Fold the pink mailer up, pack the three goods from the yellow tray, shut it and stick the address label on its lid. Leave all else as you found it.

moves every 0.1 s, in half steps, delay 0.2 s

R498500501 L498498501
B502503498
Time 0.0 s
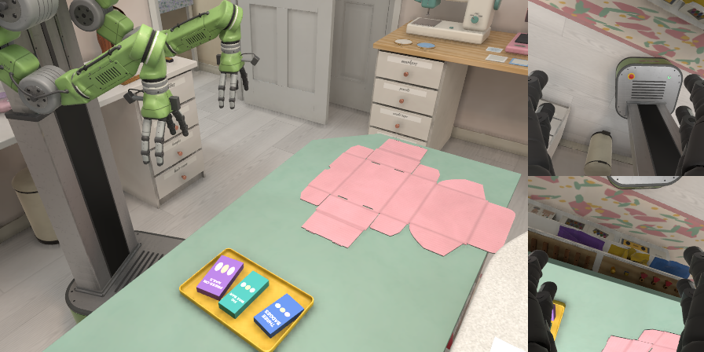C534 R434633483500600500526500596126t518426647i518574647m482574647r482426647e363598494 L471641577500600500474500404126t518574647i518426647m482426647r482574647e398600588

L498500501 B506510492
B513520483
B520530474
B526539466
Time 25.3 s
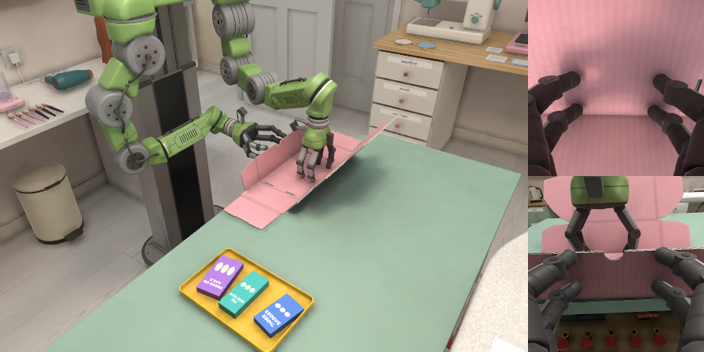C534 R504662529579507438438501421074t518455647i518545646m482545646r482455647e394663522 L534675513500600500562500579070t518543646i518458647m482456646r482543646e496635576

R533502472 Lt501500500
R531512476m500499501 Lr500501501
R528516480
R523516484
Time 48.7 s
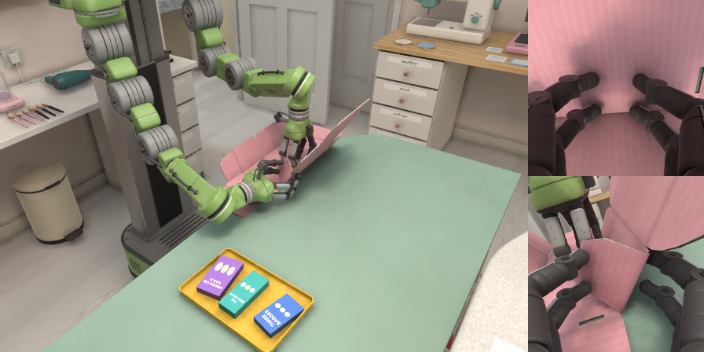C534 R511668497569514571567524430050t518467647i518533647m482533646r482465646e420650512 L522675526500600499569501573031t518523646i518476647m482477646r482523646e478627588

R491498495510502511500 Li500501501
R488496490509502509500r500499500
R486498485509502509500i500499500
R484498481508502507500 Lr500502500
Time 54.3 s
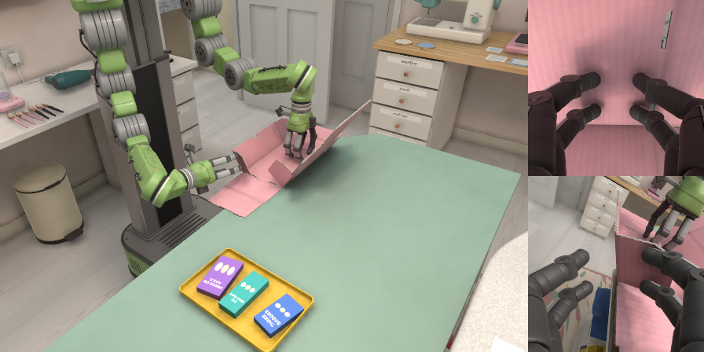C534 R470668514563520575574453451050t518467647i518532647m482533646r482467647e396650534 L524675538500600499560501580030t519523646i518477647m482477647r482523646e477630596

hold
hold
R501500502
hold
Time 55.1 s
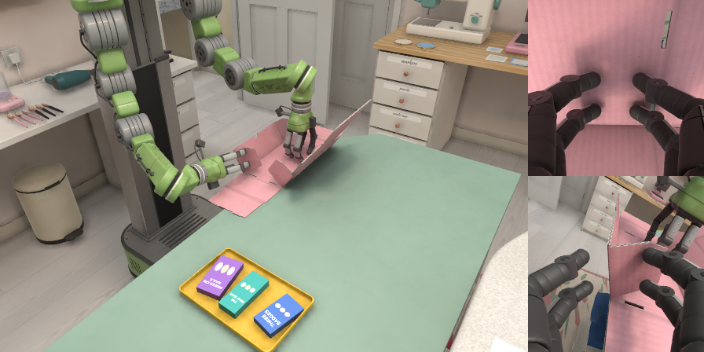C534 R475668518561521576575453453050t518467647i518533646m482533646r482467647e397651536 L524675538500600499560501580030t519523646i518477647m482477647r482523646e477630596

R522500522512504514500t500505500i500499500r500509500
R517500521510504515500t500505498i500494498m500494498r500506498
R513500518509504513500t500504497i500494497m500495497r500505497 Lr500503501
R509500513507504510500t500509497i500486496m500490496r500510496
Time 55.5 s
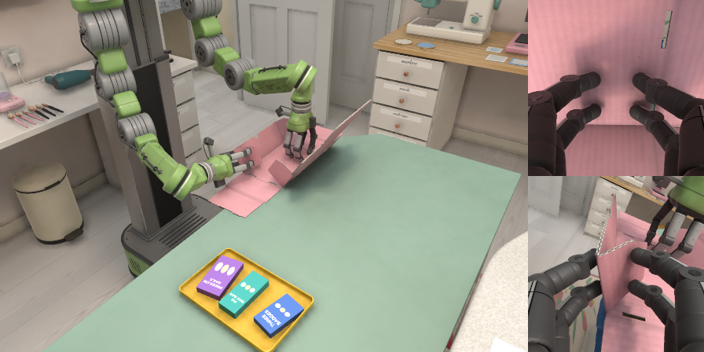C534 R480668521560520577577461450026t518480647i518522646m482520647r482480647e399651536 L524675538500600499560501580030t519523646i518477647m482477647r482523646e477630596

R508500512506502508500t500509498m500491497r500510497
R507500510506502508500t500508498i500491498m500492498r500510497
R506500508505502506500t500506498i500493498m500493498r500510497
R505498506504502504500t500506499i500492498m500492498r500511497 Li500498501
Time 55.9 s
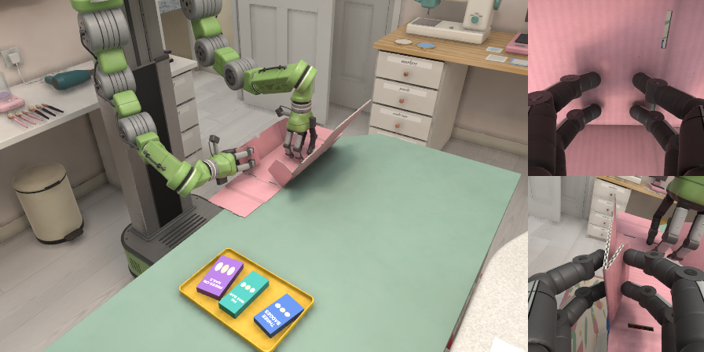C534 R482668524560521577579471446010t518487644i518513643m482511643r482487644e399651538 L524675538500600499560501580030t519523646i518477647m482477647r482523646e477630596

R507498505t500506499i500491498m500491497
R506498504t500507498i500490497m500489496r500512496
R505498502t500507497i500490496m500489495
Rt500505498i500494498m500493497r500509497 Lr500501501
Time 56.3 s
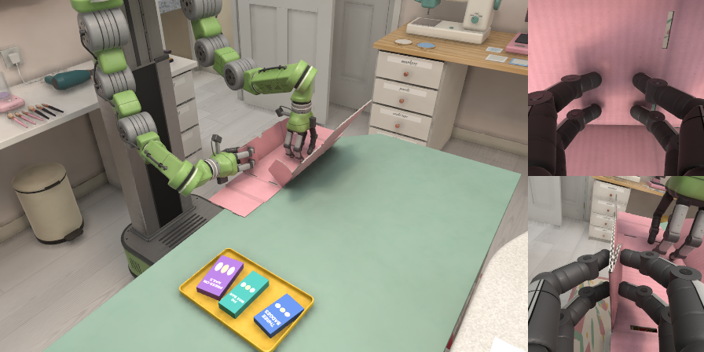C534 R483668525560521577579476444004t518490644i518510644m482508643r482489644e399651538 L525675538500600499560500580029t519523646i518478646m482477646r482524646e477630596

Rt500501500i500498500m500498499r500505499 Li500496501
Rt500499500i500501501m500501500r500502500
Rt500498501i500503501m500502501r500499501
R504498504t500499500i500502500m500501500 Lt499500500
R504496504500502500500t500501500i500499500m500499500r500501500 Li500495502
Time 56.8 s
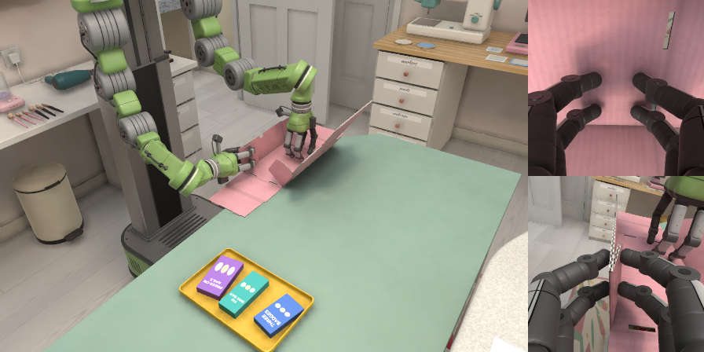C534 R483668524560521577579476444007t518489645i518511645m482508643r482488645e399651538 L525675538501600499560500580029t519523646i518478646m482477646r482524646e477630596

R502496504499502498500i500499499m500499499r500501499 Lt499500501r500500502
R498496496495500494500t500500499m500501500r500500499 Lm500501501
R492498488492498488500t500499500i500501500m500502500r500499499
R484498481489498487500t500498500i500502500m500503500r500499499 Lt500501500m500501500r500501501
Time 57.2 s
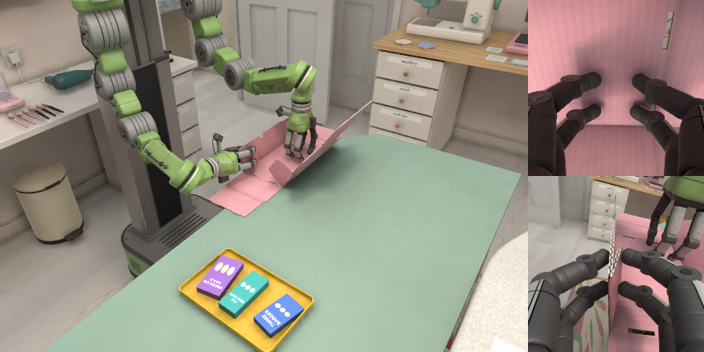C534 R484667525561521576579475444008t518488646i518512645m482509643r482486646e399651538 L525675538501600499560500580029t518522647i518478646m482477647r482523647e477630596

R476502478489496487500t500492500i500508500m500508501r500494499
R471502477489496487500t500484500i500516501m500515502r500486500
R467504474489496487500t500478501i500522501m500519503r500480501
R462502468490498489500t500487501i500515501m500515502r500487501
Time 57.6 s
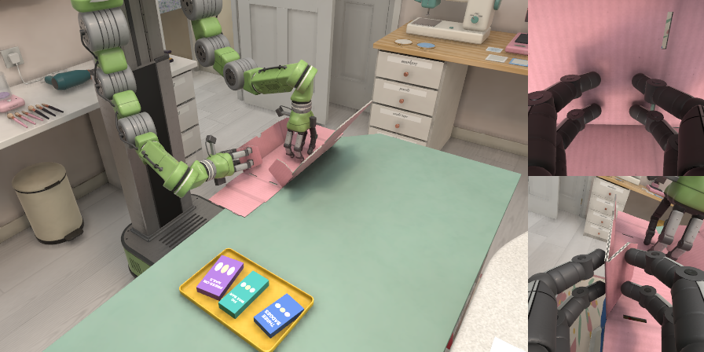C534 R481667522562521576577466447016t518484646i518516645m482512644r482482645e398651537 L525675538501600499560500580030t518523647i518477647m482477647r482523647e477630596

R469500460496498497500t500496501i500506501m500510501r500495501 Li500495501
R499494449508494512500t500501500i500499500 Lr500502500
R533490441520490526500i500498500
R551488437528488539500r500501500 Lt501500500m500500499
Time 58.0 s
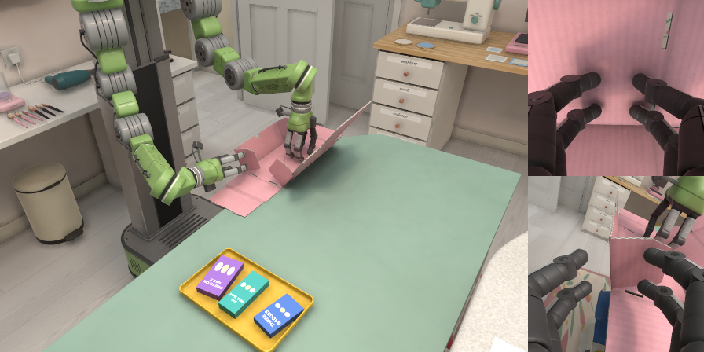C534 R474668515562521576576458450053t518466647i518535646m482531646r482466646e397650534 L525675538501600499560500580030t518523647i518477647m482477647r482523647e477630596

R554490438529490546500e577428395
R553494445524494544500
R551500455519496538500
R545504469512498530500 Lm500500501r500501501
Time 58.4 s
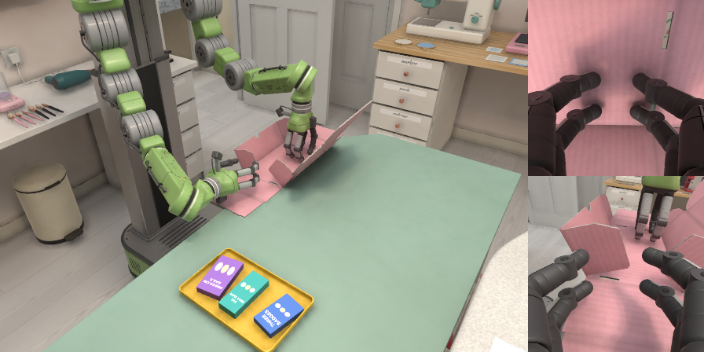C534 R483666501549519585587490452051t518467647i518533646m482533646r482467647e410638514 L525675538501600499560500580030t518523646i518477646m482477646r482523646e477631596

R540506482508500521500e553432445
R526504494503502514500e533454468 Le498502501
R513500498
hold
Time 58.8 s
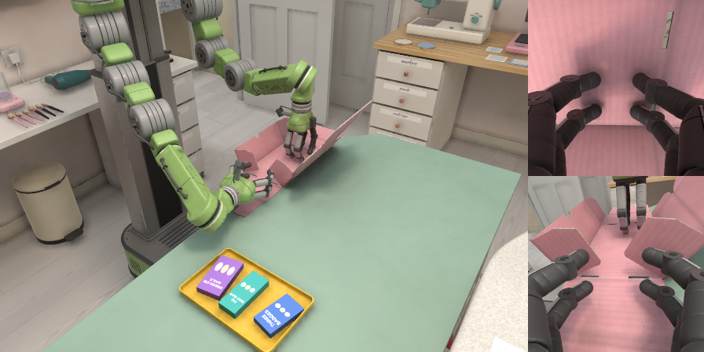C534 R491667495544519588588510454051t518467647i518533646m482533646r482467647e424623499 L525675538501600500560500580030t519523646i518477646m482477646r482523646e477631596

hold
Li500494502r500501501
Rt500493501i500507501m500508501r500493501
Rt500471501i500529501m500529501r500471501 Lm500499500
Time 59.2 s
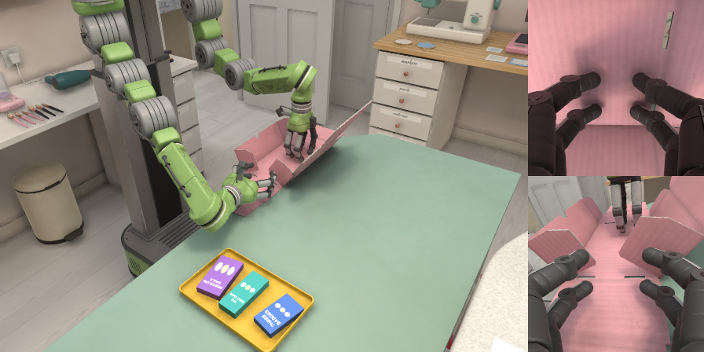C534 R492667495544521587587512453051t518467647i518533646m482533646r482467647e425621497 L525675538501600499560500580030t519523646i518477646m482477646r482523646e477630596

Rt500448492i500549494m500550494r500452494
Rt500447483i500553485m500553485r500443483
Rt500462480i500542480m500542480r500457480
Lt499501500
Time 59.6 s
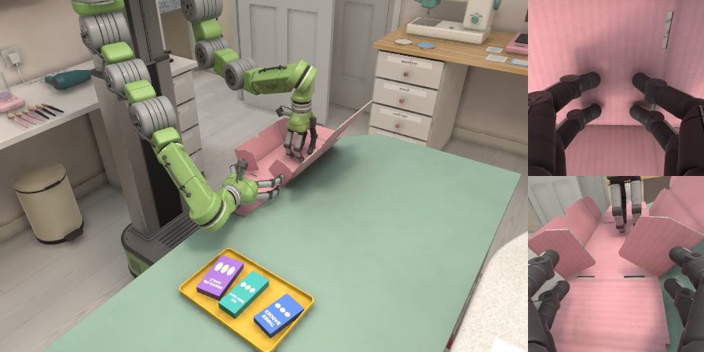C534 R493667495544521587587512453126t518426644i518570646m482570646r482431646e425621498 L525675538501600499560500580030t519523646i518477646m482477646r482523646e477630596

Ri500511492m500511492
hold
Lt500500501
Li500494503m500500501
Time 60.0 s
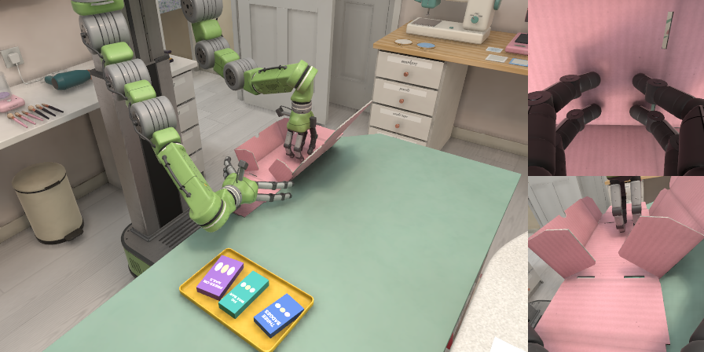C534 R493667495544521587587512453126t518400629i518599631m482600630r482398629e425621498 L525675538501600499560500580030t518523646i518477646m482477646r482523646e477630596

R508502516
R520506530501498497500e507524519
R528508542502498495500 Li500494502r500501501
R527508545503498492500 Lm500499500
R514508547500498491500 Lt501500500
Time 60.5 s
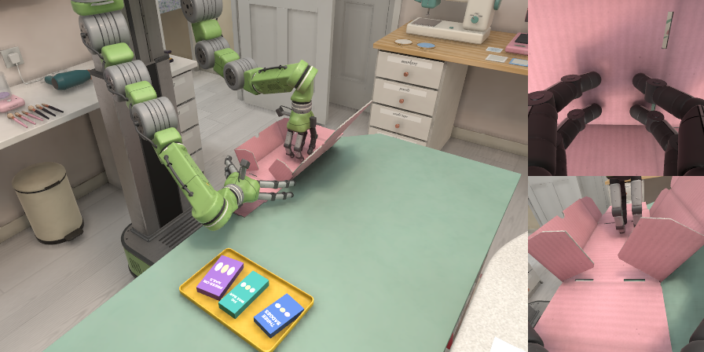C534 R494668497544521588588512453126t518399627i518601630m482601629r482398629e426623500 L525675538500600499560500580030t518523647i518478647m482477647r482523647e477630596

R494510546498498487500
R479512544496504487500
R477510543494512487500i500502499e442572569
R487508538496520491500 Li500493501r500501500
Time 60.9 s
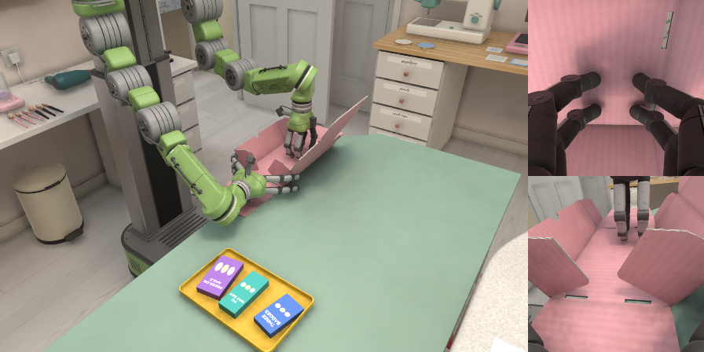C534 R497669506544518588589506455126t518399627i518601629m482601629r482398629e425630507 L525675538500600499560500580030t519523647i518477647m482477647r482523647e477631596

R502504530499524494500 Lt500500499
R507502519501518497500
R504502509i500496503
R502502504500502500500i500495504 Lm500501500
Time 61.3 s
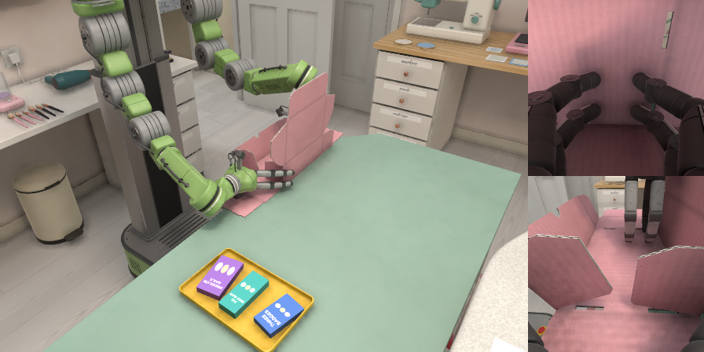C534 R495671513556518581583499444126t518399627i518606626m482601629r482398629e413643521 L525675538500600499560500580030t519523647i518477647m482477647r482523647e477631596

Ri500495504
hold
Rt500502501m500498501r500502501 Li500493502
R503500501t500507506i500499500m500492505r500508505 Lr500500501
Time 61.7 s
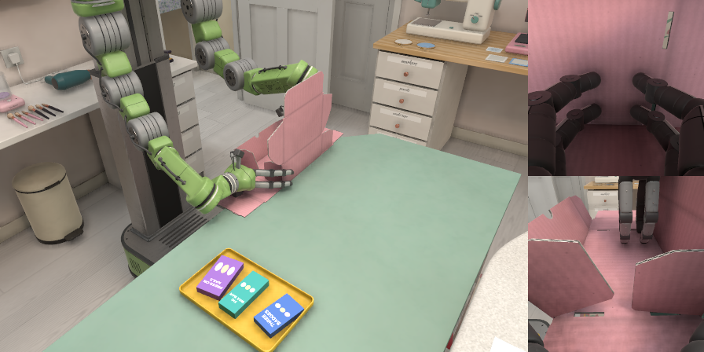C534 R495671513560517578580498440126t518399627i518603628m482601629r482398629e411645523 L525675538500600499560500580030t519523646i518477646m482477646r482523646e477631596

R504500500t500512510i500500501m500487509r500513509
R504500500501498502500t500502502i500501499m500487508r500513508
R506500499t500497497m500501499r500511507
R506500499r500509506
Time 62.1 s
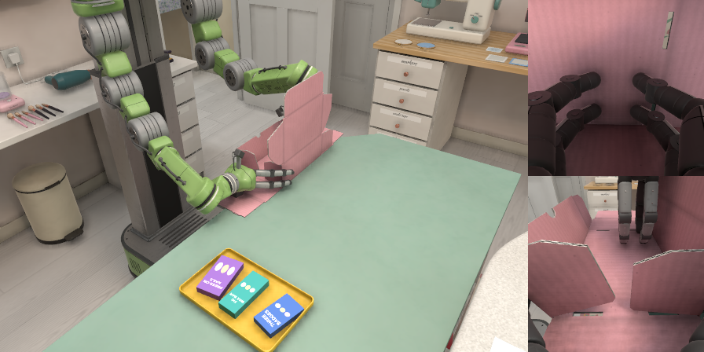C534 R496671513559517579580498440126t518406633i518603628m482594634r482408635e411645523 L525675538501600499560500580030t519523646i518477646m482477647r482523646e477631596

R505500497501500502500r500511507
R504498496t500504503i500497503m500496502r500504502
R506498495t500507505i500493505m500492505r500509503
R506498495m500492505r500508503
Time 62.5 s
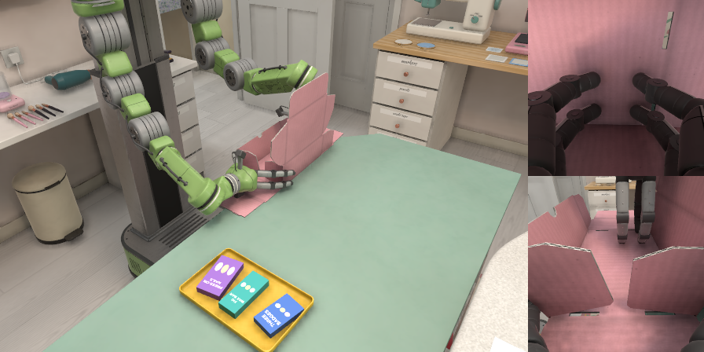C534 R496671513559517579580499440126t518402629i518602629m482595633r482414640e412644522 L525675538501600499560500580030t519523646i518477646m482477647r482523646e477631596

R506498495
hold
R501498497500500500500i500498502
hold
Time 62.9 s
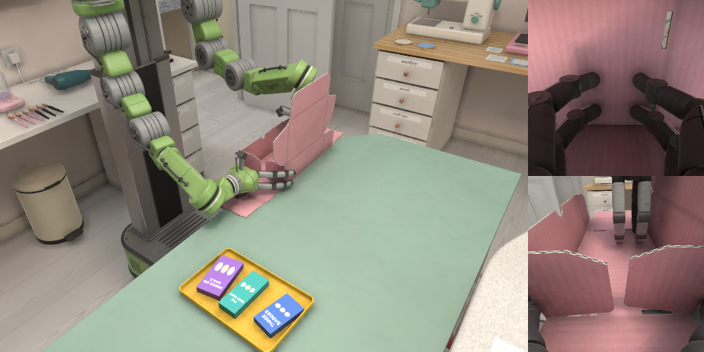C534 R497671511559517579580500440126t518408634i518596633m482588637r482417640e413643521 L525675538501600499560500580031t519523646i518476646m482477647r482523646e477631596

R498498496 Li500494502
R498500496 Lm500500501
R498500496 Li500494502m500499500
Li500495503
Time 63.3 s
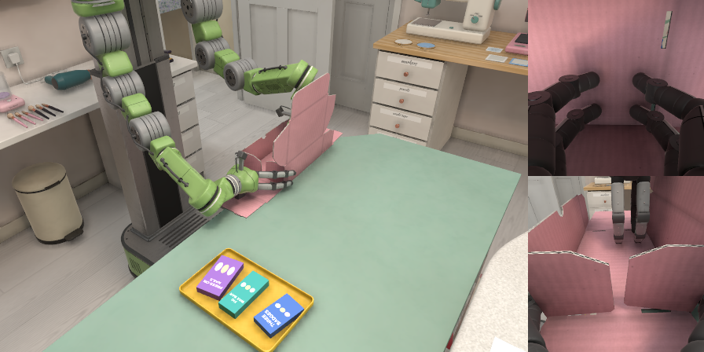C534 R497671511559517579580500440126t518409634i518596633m482588638r482418641e413643520 L525675538501600499560500580031t519523646i518476646m482477647r482523646e477631596

R496500497
Rt500503502i500496502m500496501r500507503
Rr500507503 Lm500501500
R501498502t500503502i500495502m500495502r500507503
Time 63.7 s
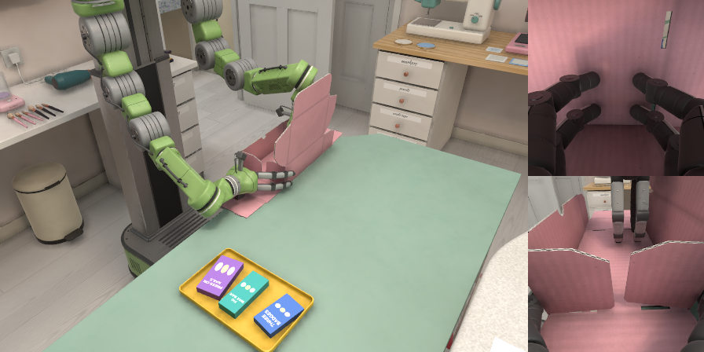C534 R497671510559517579580500440126t518409634i518596634m482587638r482419642e413643520 L525675538500600499560501580031t519523646i518476647m482477647r482523647e477631596

Rt500503502i500496503m500495503r500508504
Rt500503502i500495504m500494504r500510505 Li500495502
Rt500503502i500494504m500492504r500511505
Rt500503502i500493504m500491504r500513505
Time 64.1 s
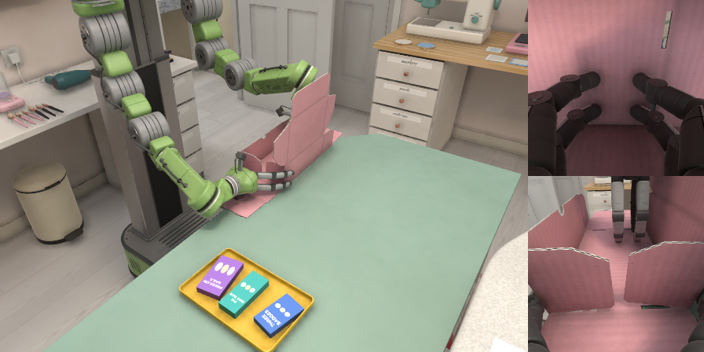C534 R497671510559517579580500440126t518413637i518591636m482585639r482420642e413643520 L525675538500600499560501580030t519523646i518477647m482477647r482523647e477631596

Rt500503502i500493504m500490504r500514505
Rt500503501i500494503m500490504r500515505
Rt500503501i500493503m500489504r500516505 Li500495501
Rt500503501i500492504m500487505r500517506 Lr500499500
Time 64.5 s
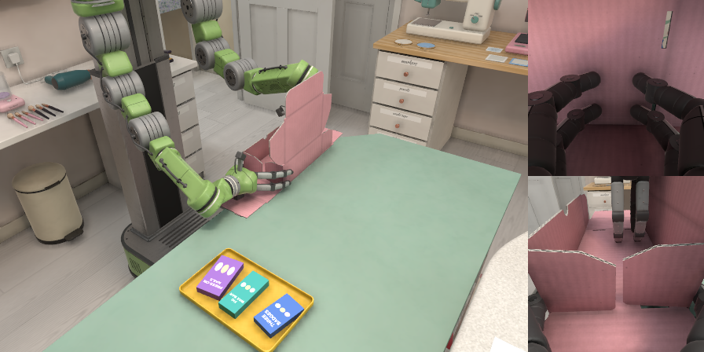C534 R497671510559517579580500440126t518417639i518586639m482583640r482423644e413643520 L525675538500600499560501580030t519523646i518477647m482477647r482523647e477631596

Rt500503502i500492504m500486506r500519506
Rt500504502i500491504m500485506r500520506
Rt500504502i500490505m500483506r500522507
Rt500504501i500489505m500482506r500524507
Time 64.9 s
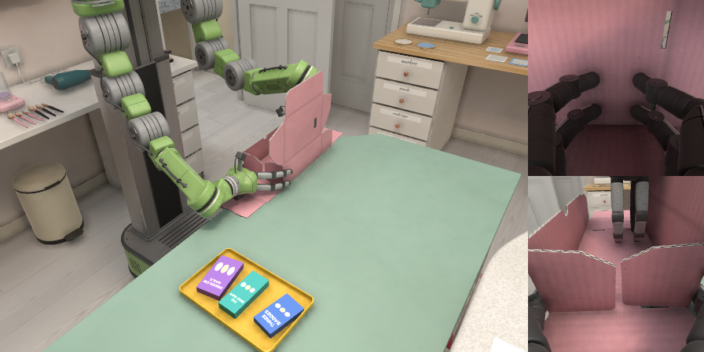C534 R497670510559517579580500440126t518420641i518583641m482581640r482423644e413643520 L525675538500600499560501580031t519523646i518476647m482477647r482523647e477631596

Rt500504501i500487506m500481507r500526507 L495508503t500504500i500491501m500495500r500504500
Rt500504501i500486506m500479507r500527507 L495486503499500498500t500510500i500484501m500488500r500511500
Rt500505501i500485506m500478507r500529507 L492456497496500493500i500482501m500488500r500513501
Rt500506502i500484506m500476507r500531507 L491420487487500482500i500491500m500493500r500508500
Rt500507502i500483506m500475507r500533507 L488402477480498472500i500502499m500498500r500502500
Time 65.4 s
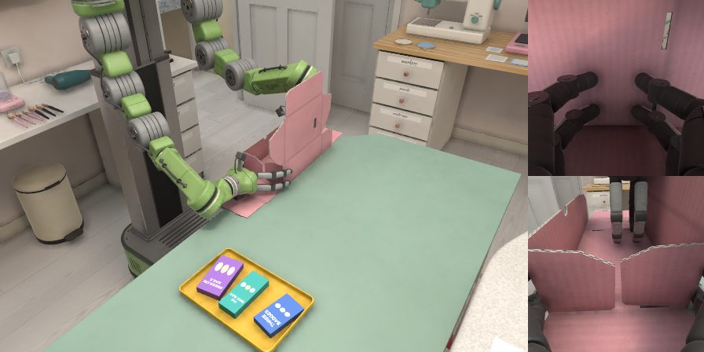C534 R497670510559517579580500440126t518424642i518582641m482580641r482423643e413643520 L525675538500600499560500580035t519525646i518475647m482476646r482524646e476630596

R497500504t500507503i500481507m500473508r500534508 L493396472474498466500i500506499
Rt500508503i500480507m500472508r500536508 L503396470473498464500r500499500
Rt500509503i500479507m500470508r500538507 L524404468474500466500
Rt500510503i500478508m500469508 L540418464478500469500
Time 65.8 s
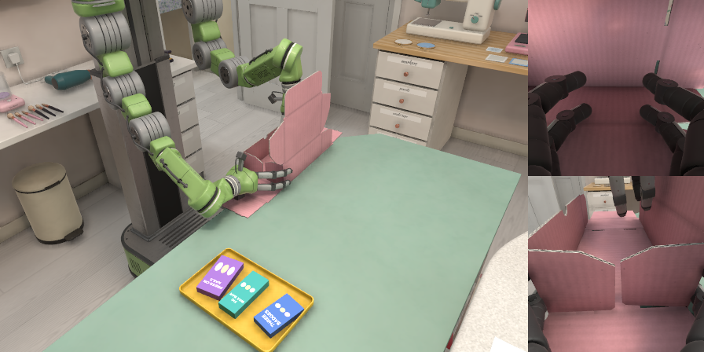C534 R497670510559517579580500440126t518424642i518580642m482580641r482423643e413643520 L523659534515598489559500581054t519533646i518463647m482466647r482534647e471629598

Rr500538507 L551440464484500477500
L544462472488500486500m500501500
L512482501494500492500
L473496531
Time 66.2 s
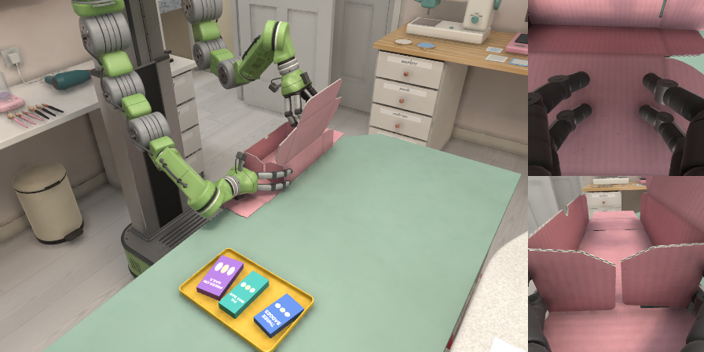C534 R497670510560516578579500439126t518425643i518581641m482580641r482424644e413643520 L531639526538589473559500581050t519533646i518467647m482466647r482533647e472628595

L449502554
L447504564498498505500
L468510567489492523500
L498514568480482541500
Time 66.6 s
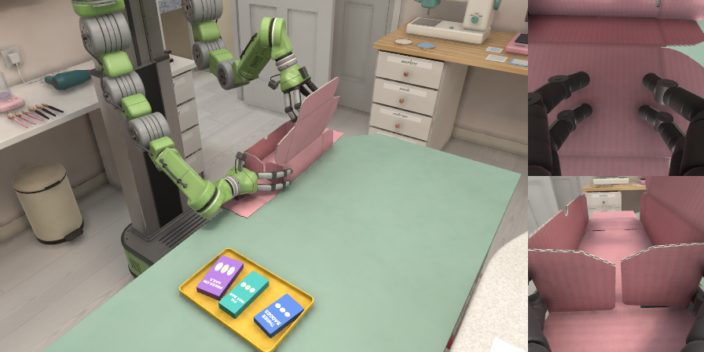C534 R497670510560516579580500439126t518425643i518580641m482580641r482424644e413643520 L529637529541586470559500581050t519533646i518467647m482467647r482533647e469631598

L519516571473474554500
L525514573472468556500e527486556
L526512570473466558500
L526510565475464557500
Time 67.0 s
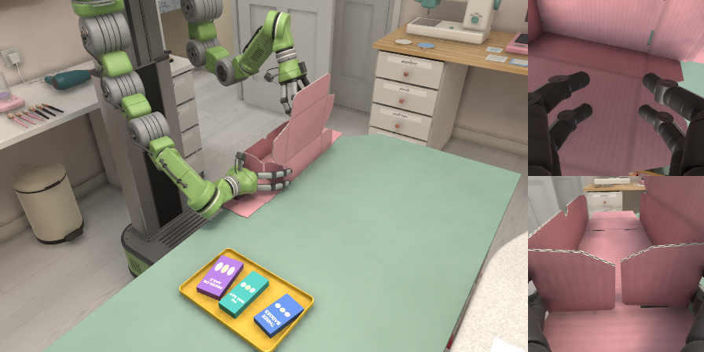C534 R497670510559516579580500440126t518425642i518580642m482580641r482424644e413643520 L526639542524589462547523585050t519533646i518467647m482467647r482533647e469631610

Rt500508502i500480507m500470508r500536507 L529512559480462559500
Ri500481507m500471508 L530514552482462558500
Ri500482507m500472508r500534508 L531516545485462559500
Rt500507503i500483507m500473508 L532518542487462560500
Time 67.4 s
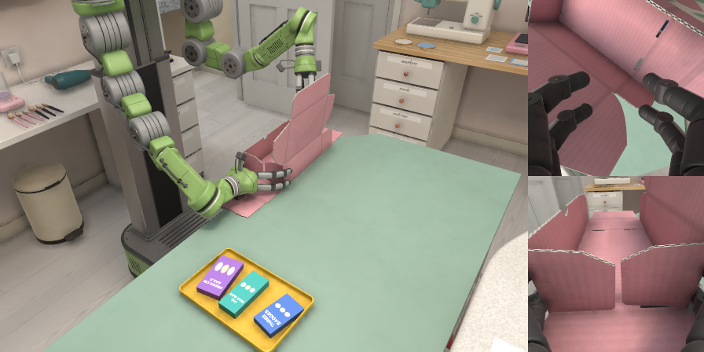C534 R497670510559517579580500440126t518425642i518580642m482580641r482424644e413642520 L530641554503587451515549586050t519533646i518467647m482467647r482533647e473627620

Rt500506502i500484506m500474507r500533507 L533518535489462559500
Ri500485506m500475507r500532507 L535522530492464560500
L536526523493464562500
L536526518494466561500
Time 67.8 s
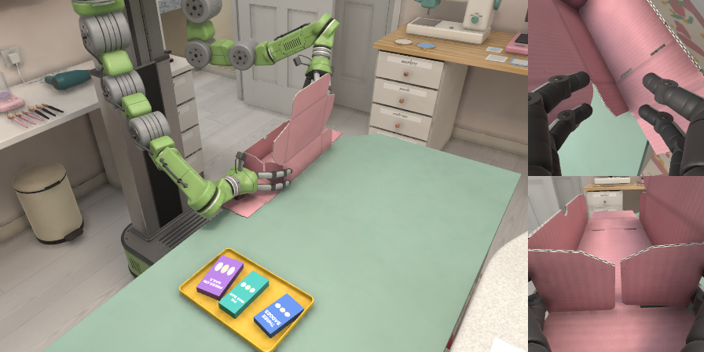C534 R497671510559517579580500440126t518424642i518581642m482580641r482423644e413642520 L537645563480576438464553577050t519533646i518467647m482467647r482533647e480622625

Rt500509503i500480507m500471508r500538508 L537530511495468563500
Rt500510503m500470508r500539507 L535532503496470564500e562502503
Ri500479507m500469508 L536538496498470563500e563518500
Ri500480507e504498498 L532542489500472563500e559528498
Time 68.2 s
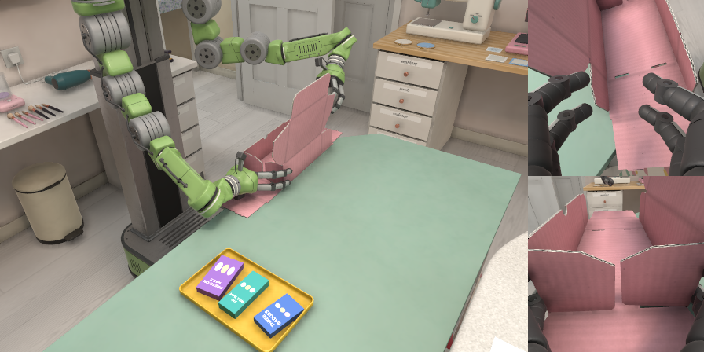C534 R497671510559517579580500440126t518424642i518580642m482580641r482423644e413642520 L544650566465561429428532562050t519533646i518467647m482467647r482533647e490618627

L528540480501476560500e555526493
Ri500481507m500470508r500538508e504486496 L522540473500478554500e547524490
Rt500509503i500483507m500471508r500537508 L513540471499482543500e531528491
Rt500508503m500473508r500535508 L505530473497486530500
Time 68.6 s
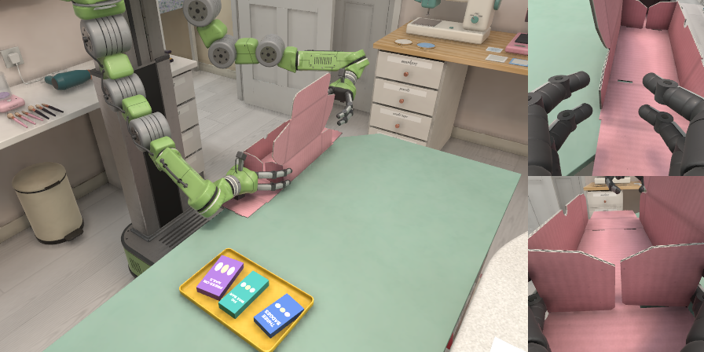C534 R497671510559517579580500440126t518424642i518580642m482580641r482423643e413643520 L551658564456541420412494546050t519533646i518467647m482467647r482533647e503621627

Rt500507502i500484506 L498522483497492517500
Ri500484506m500474507r500534507
Rt500506502i500485506m500475507
Rr500533508
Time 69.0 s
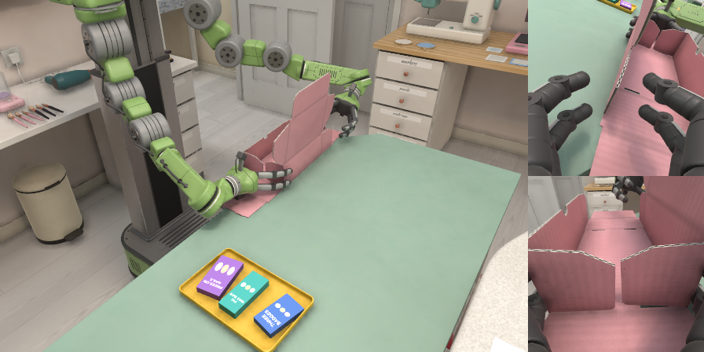C534 R497671510559517579580500440126t518424642i518581641m482580641r482423644e413643520 L553664559455529416412474539050t519533646i518467647m482467647r482533647e508625625

hold
Ri500486506
Rt500508503i500483507m500472508r500537508 L496498497
Rt500510503i500481507m500470508r500539507
Ri500480507r500540507
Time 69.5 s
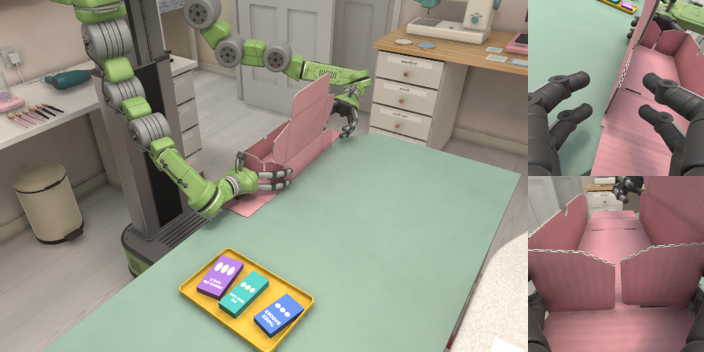C534 R497671510559517579580500440126t518424642i518581641m482580641r482423644e413643520 L553664559455529415411473538050t519533646i518467647m482467647r482533647e508625625

Rm500469508
Rr500539507
hold
L489500492
Rt500509503i500482507m500471508r500538508e502498499 L479506479501500497500e480528492
Rt500508503i500483507m500472508r500536508 L468510471e470536488
Ri500484506m500473507 L465508470e469532491
